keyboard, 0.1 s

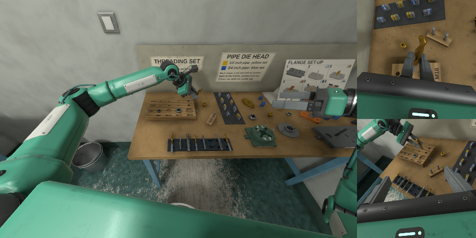R 333 242 310, -68 41 60, 72 22 66, 110. L 95 393 545, 65 74 17, -13 32 -94, 13. Base. Head 9 47. Camera 1412, 0 73 68, 100 0 0

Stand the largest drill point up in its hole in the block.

L> a6 w19 k3 q4 l4 x13
